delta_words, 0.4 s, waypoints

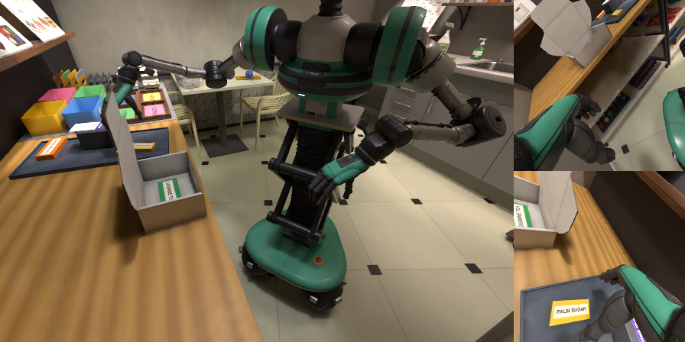R -472 348 816, 1 100 2, -48 2 -88, 96, tips 15 -11 123, 21 102 125, 4 105 125, -12 106 121, -28 104 102. L 202 423 499, 0 100 -1, 100 0 7, 73, tips 15 -3 125, 21 -90 126, 4 -90 126, -13 -91 122, -27 -92 108. Base. Camera 1291, 0 57 82, 100 0 0

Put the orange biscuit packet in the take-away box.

R left 70 down 4 away 2 cw 9t500502501i500500500m500498500r500499500l500498501 L right 0 tipaway 0t500500500i500500500m500500500r500500500l500500500 B500500500
